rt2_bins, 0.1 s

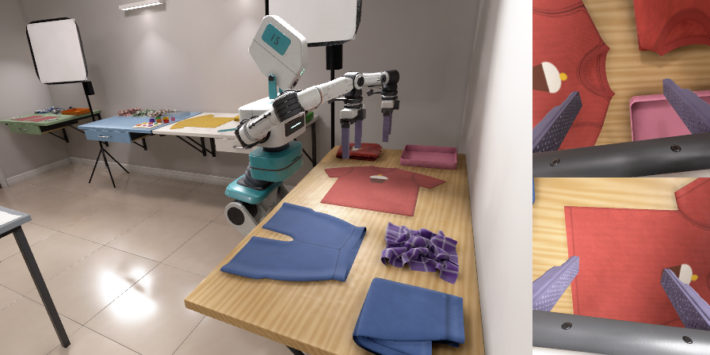R 429 -104 959, 0 0 -100, 8 100 0, 119. L 499 234 929, 0 0 -100, -8 100 0, 118. Base. Camera 755 -1312 1369, -47 79 -38, 87 48 -8

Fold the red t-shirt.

0 128 124 123 128 128 116 41 125 126 124 128 128 141 42 128 128 128
